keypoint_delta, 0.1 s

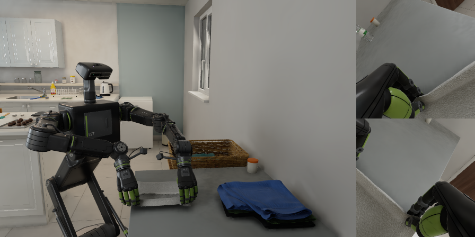R -164 531 915, 19 98 3, 33 -3 -94, 0, tips 18 34 125, 22 50 126, 6 49 125, -12 47 122, -28 48 109. L 29 534 929, 6 100 0, -9 1 100, 1, tips 15 -31 124, 21 -48 125, 4 -47 125, -13 -47 122, -28 -49 109. Base. Camera 1369, 0 20 98, 100 -1 0

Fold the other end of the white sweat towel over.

R499480508501500495498501504t500522492i498486494m499495497r500500500l500501500 L500480509500499496499499505t506460480i497522488m502511494r500499500l500500500 B500500500
